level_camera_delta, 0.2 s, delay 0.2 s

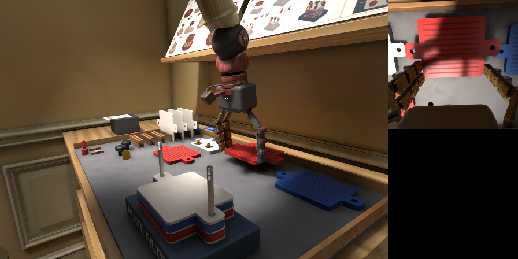R 116 204 584, 11 99 7, 53 0 -85, 119. Camera 252, -1 23 97, 100 4 0

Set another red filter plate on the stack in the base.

R454437438500500500491
